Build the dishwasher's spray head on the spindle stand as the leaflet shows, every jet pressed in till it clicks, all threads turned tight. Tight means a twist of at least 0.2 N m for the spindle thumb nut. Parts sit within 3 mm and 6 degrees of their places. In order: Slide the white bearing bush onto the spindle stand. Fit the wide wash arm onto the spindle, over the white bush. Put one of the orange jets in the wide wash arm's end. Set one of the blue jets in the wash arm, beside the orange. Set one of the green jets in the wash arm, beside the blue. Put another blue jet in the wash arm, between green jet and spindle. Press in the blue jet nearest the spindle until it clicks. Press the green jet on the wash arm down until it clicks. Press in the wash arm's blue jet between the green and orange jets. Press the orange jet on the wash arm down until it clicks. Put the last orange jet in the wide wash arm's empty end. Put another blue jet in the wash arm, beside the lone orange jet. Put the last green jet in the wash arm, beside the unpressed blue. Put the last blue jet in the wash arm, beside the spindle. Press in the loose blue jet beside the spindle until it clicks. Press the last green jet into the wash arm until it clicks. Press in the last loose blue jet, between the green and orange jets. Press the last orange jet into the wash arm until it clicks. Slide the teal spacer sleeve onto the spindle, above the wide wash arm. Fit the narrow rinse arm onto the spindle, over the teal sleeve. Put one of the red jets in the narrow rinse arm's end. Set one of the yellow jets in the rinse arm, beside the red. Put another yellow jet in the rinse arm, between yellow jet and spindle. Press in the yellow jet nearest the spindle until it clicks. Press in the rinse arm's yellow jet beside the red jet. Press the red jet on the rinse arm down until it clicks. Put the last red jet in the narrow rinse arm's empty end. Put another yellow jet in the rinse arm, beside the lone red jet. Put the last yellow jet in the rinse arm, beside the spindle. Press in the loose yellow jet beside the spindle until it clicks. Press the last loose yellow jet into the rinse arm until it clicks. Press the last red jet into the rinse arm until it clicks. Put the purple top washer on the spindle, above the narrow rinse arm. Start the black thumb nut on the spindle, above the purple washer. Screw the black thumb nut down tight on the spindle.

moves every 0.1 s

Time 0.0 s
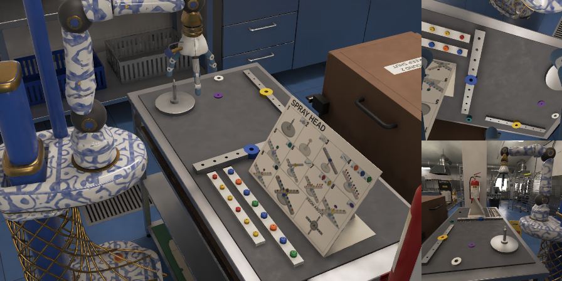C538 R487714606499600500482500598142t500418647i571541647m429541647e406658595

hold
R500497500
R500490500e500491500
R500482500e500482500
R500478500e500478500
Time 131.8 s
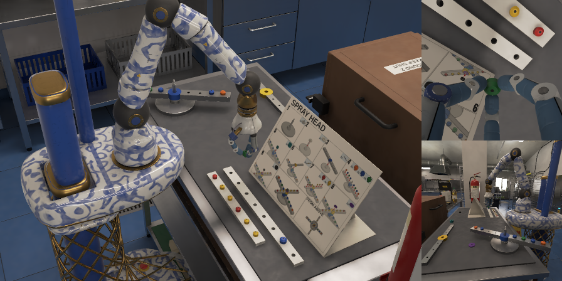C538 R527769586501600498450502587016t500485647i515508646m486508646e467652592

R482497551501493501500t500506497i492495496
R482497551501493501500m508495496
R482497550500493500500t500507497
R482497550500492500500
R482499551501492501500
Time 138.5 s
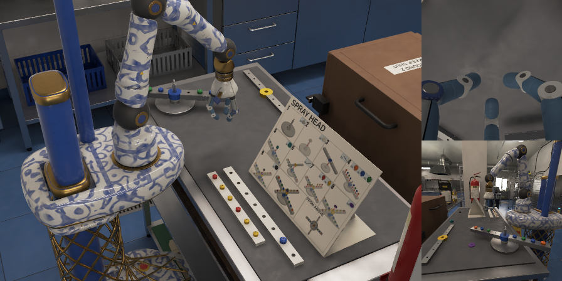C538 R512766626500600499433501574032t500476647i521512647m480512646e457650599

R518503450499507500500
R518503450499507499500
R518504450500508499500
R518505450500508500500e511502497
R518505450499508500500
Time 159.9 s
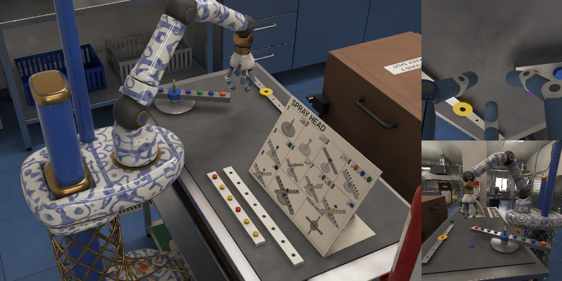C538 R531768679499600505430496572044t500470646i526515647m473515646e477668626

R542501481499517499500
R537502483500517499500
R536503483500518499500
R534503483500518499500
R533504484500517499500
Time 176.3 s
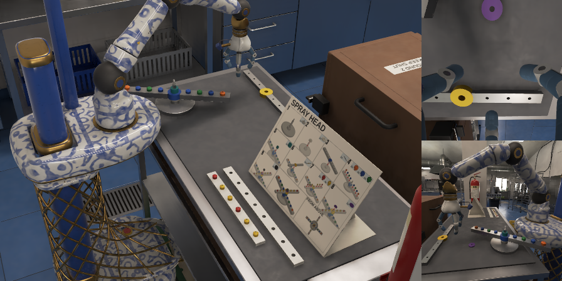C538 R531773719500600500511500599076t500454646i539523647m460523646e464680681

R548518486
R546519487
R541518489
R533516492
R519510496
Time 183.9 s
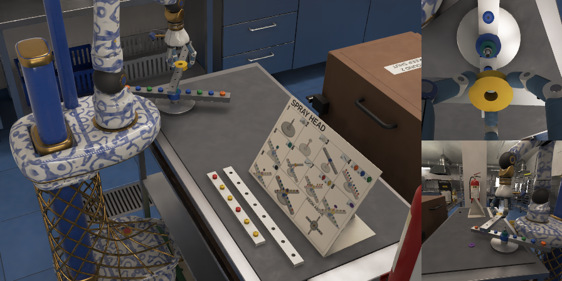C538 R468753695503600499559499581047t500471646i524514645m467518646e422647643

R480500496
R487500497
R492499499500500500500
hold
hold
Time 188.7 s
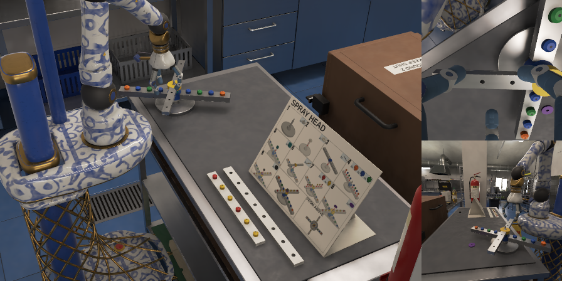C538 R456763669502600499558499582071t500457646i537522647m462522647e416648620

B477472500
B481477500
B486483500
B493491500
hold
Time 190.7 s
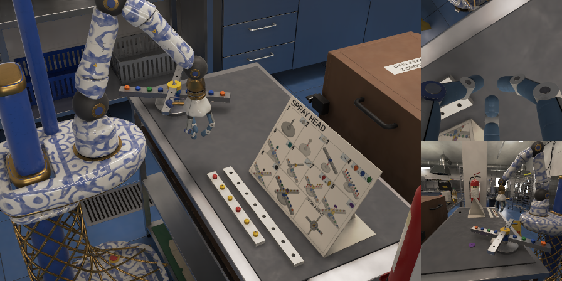C538 R490772608500600500558500582020t500481645i514508645m485509644e432652610

R522520457499500500500m497502502
R521518457i505503502
R519517458
R516514462
R514511468
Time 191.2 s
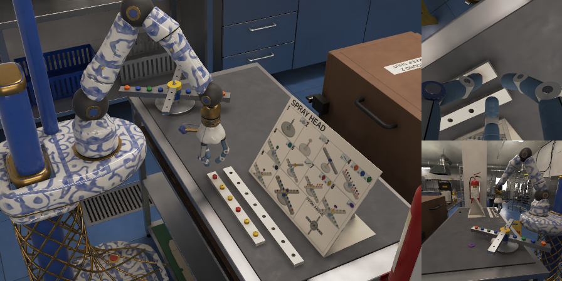C538 R500782586500600500558500582027t500478647i518511647m482511646e449659606

R508505482
R502501494
Re501501503
R500500500500500500500
hold
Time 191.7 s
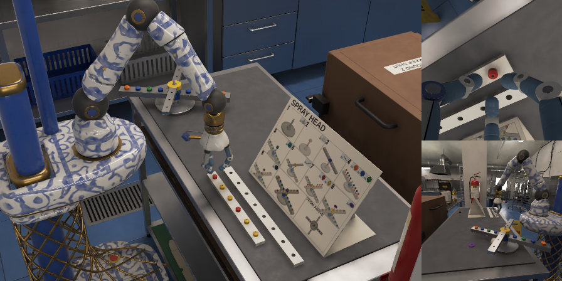C538 R502784581500600500557500582027t500478647i519511647m482511646e452661605

R500501500
R500509501
R500517502
R500517502
R500513501
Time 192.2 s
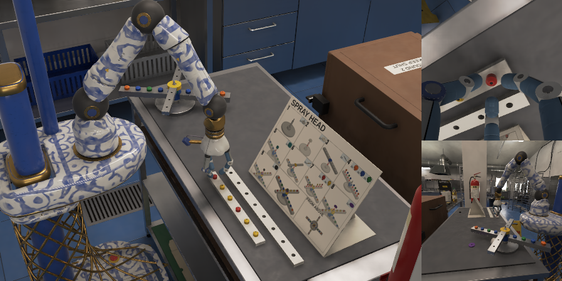C538 R502789581500600500558500582027t500478647i519511647m482511646e456663605

R500510500
R500509500
R500505500
hold
hold
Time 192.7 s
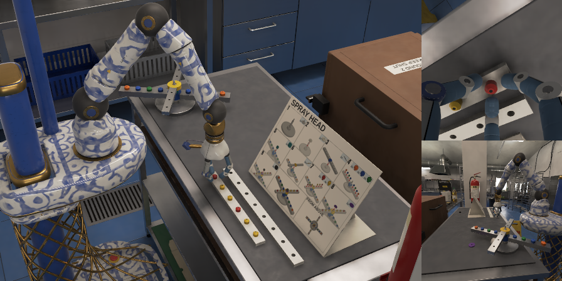C538 R502793581500600500558500582027t500478647i519511647m482511646e458665604

R500500500t500505500i496497500m504497500
hold
Rt500505500i496497500m504497500
Rt500500499i495498500m504498500
Ri495498500m504498500
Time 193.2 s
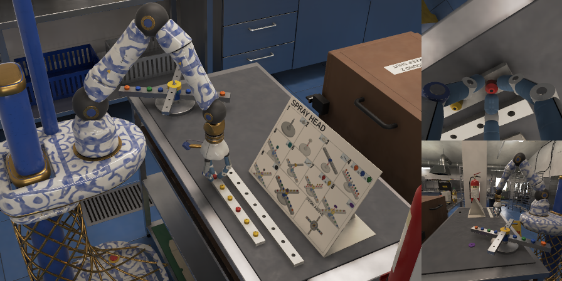C538 R502793581500600500558500582017t500482647i513508647m487508647e458665604

Ri495498500m505498500
Ri495497500m505497500
Rt500502499i497498498m503498498
Rt500506498i493496495m507496495
Rt500506497i492496494m508496494
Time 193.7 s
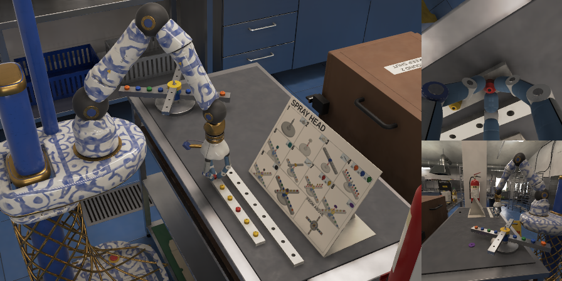C538 R503793582500600500558500582012t500483645i511506646m489506646e458665604

Rt500505498
hold
R500498500i493496497m507497497
R500494500
R500488500
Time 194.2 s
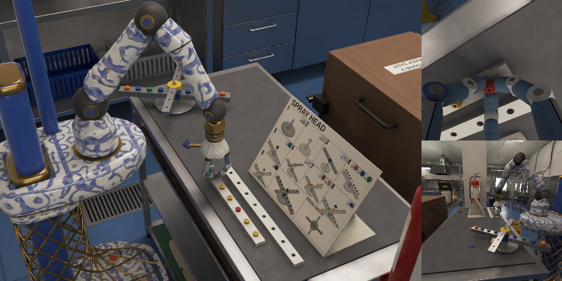C538 R502791581500600500557500582012t500483645i511505646m489506646e457665604

R500482500
R500479500
R499477500
R499482500
R500491500
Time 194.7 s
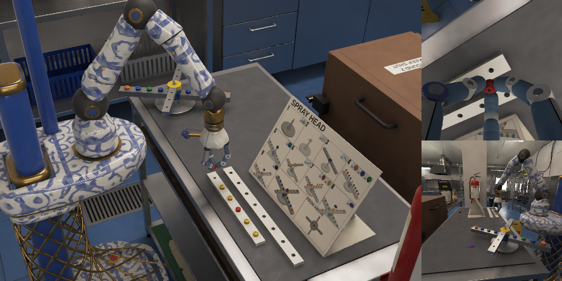C538 R502781582500600500558500582012t500483645i511505646m489506646e450660605

hold
hold
hold
R500499500
R500498503
R496494519i492497496
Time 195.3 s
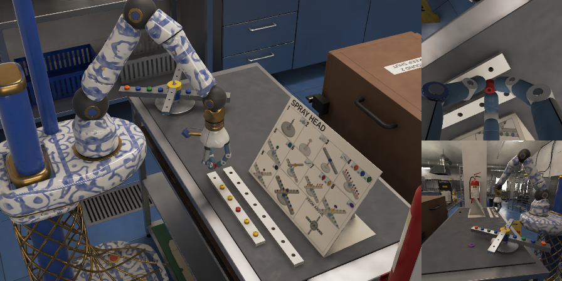C538 R502781582500600500557500582012t500483645i511505646m489506646e450659605

R492489537
R489486548
R488486550e476492518
R488487550500500501500
R489487551
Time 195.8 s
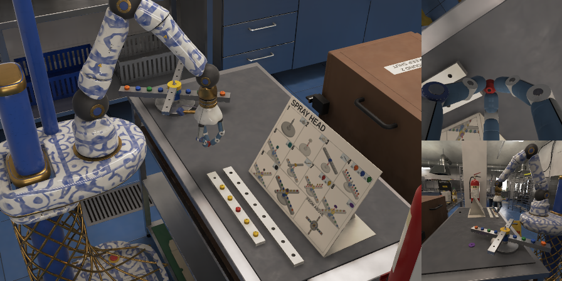C538 R497774606500600499558501582011t500483645i510506646m489506646e438655613

R489488551500501501500
R489489551
R489489552
R488490552500500501500
R489491551
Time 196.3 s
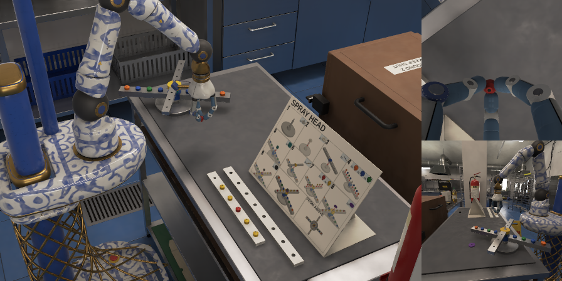C538 R491768634499600498558502581011t500483645i510506646m489506646e430653619

R488492553500500501500
R488492552500501501500
R489493552
R489494552500500501500e496508523
R489494552500500501500
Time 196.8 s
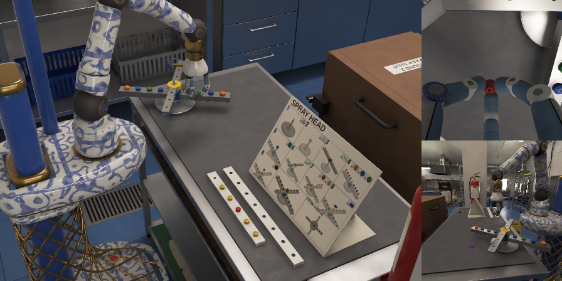C538 R485764662498600497559504581011t500483645i510506646m489506646e427656629

R488495553500500501500
R488496552500500501500
R489497552500501501500
R489498553
R488499552500500500500
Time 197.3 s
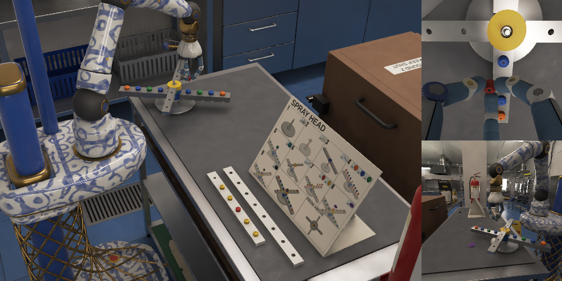C538 R479762691496600495560506580011t500483645i510506646m489506646e427664643

R489499552500500500500
R489501552
R489502552
R488503552500500501500t500505498m507498497e502534531
R489504550
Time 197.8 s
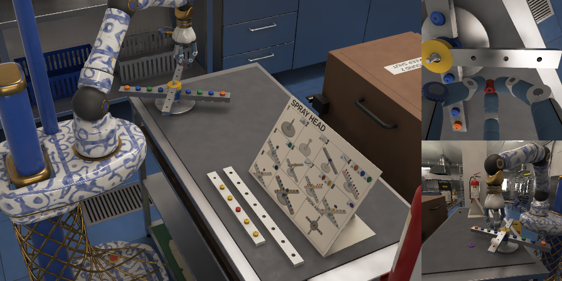C538 R472762719495600494560508580011t500484645i510506646m489506646e429679659

R491506545
R493506537
R496503520
R500501506
R501499500
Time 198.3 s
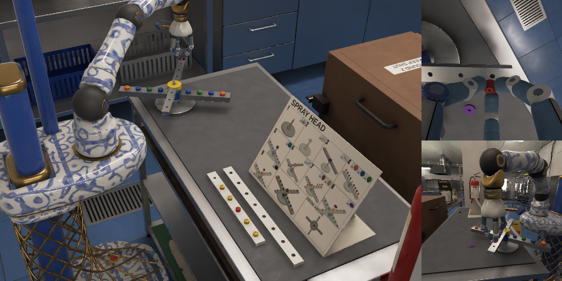C538 R469765734495600494560508580011t500484645i510506646m489506646e431694668

hold
hold
hold
hold
R501500499
hold
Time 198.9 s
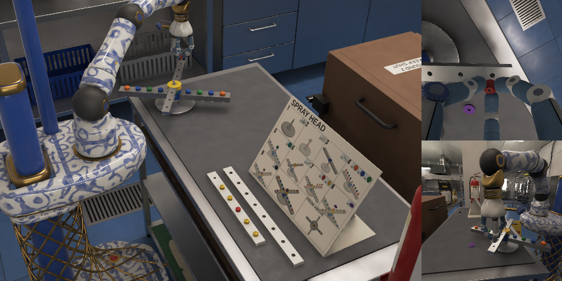C538 R469765734495600494560508580011t500484645i510506646m489506646e431693667

hold
hold
R500504500
R500509500
R500510500
R500508500
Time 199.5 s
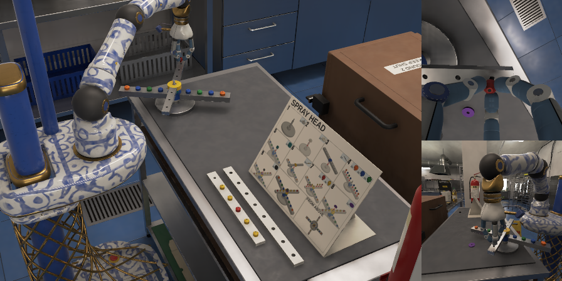C538 R470768734495600494560508580011t500484645i510506646m489506646e431694668

R500506500
R500506500
R500507500
R500506500
hold
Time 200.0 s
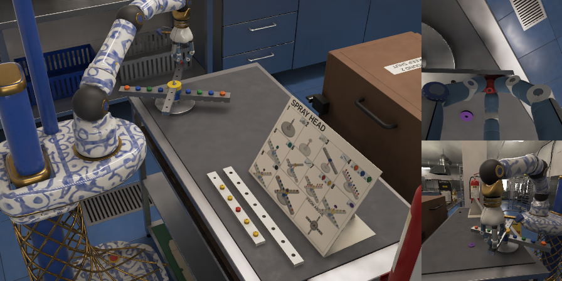C538 R470771734495600494560508580011t500484645i510506646m489506646e431695668

R500501500
hold
hold
Rt500504498i495498497m506499497
Rt500501499i498499499m502500499
Rt500499500i501500500m499500500
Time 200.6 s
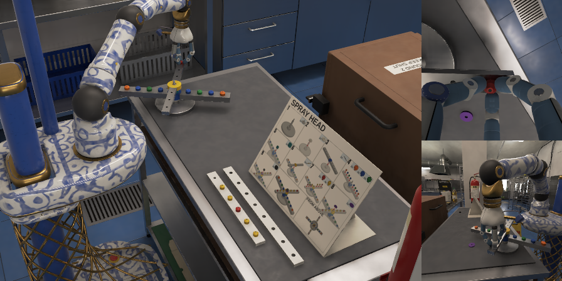C538 R470772734495600494560508580013t500483645i511507646m488507646e431695668

Rt500498500i501500500m499500500
Rt500498500i501501500m498501500
Rt500498500i502501500m498501500
Rt500497500i503502500m497502500
Rt500498501i506503500m495503500
Ri505503500
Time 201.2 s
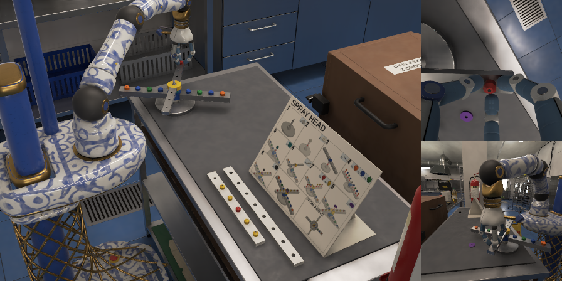C538 R470772734495600494560507580021t500480645i515509646m485509646e431695668

hold
R500498500
R500492500
R500485499t500499500
R500478499
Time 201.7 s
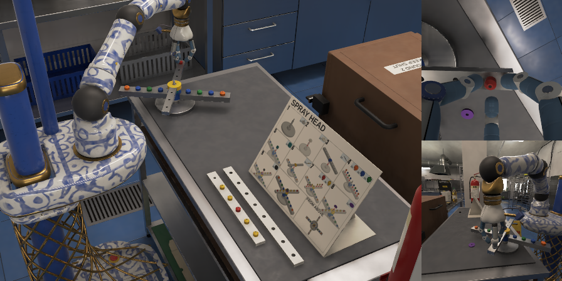C538 R469768734495600494560508580026t500479646i518511646m482510646e431694668

R500474500
R500482500
hold
hold
R500500500
